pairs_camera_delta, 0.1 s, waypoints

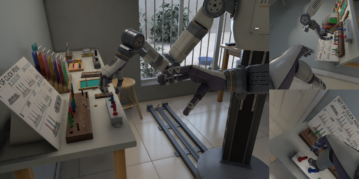R -88 11 795, 1 90 43, -87 22 -44, 22, tips 15 28 124, 24 65 126, 6 66 125, -10 40 64, -22 39 59. L 114 18 572, -81 58 4, 49 72 -49, 96, tips 15 12 123, 21 -106 124, 4 -106 125, -13 -107 122, -28 -104 102. Base. Camera 453, -4 -92 -39

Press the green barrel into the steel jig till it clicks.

R: position x=-51 y=-5 z=-35 rotation rx=+0.2 ry=+0.7 rz=+0.0 grip=+1 thumb thumb_x=+0 thumb_y=+1 thumb_z=+0 index index_x=+0 index_y=+0 index_z=+0 middle middle_x=+0 middle_y=+0 middle_z=+0 ring ring_x=+0 ring_y=+0 ring_z=+1 little little_x=+1 little_y=+1 little_z=-1 | L: position x=+0 y=+0 z=+0 rotation rx=+0.4 ry=+0.3 rz=-0.4 | base forward=+0 left=+0 turn_left=+0.0
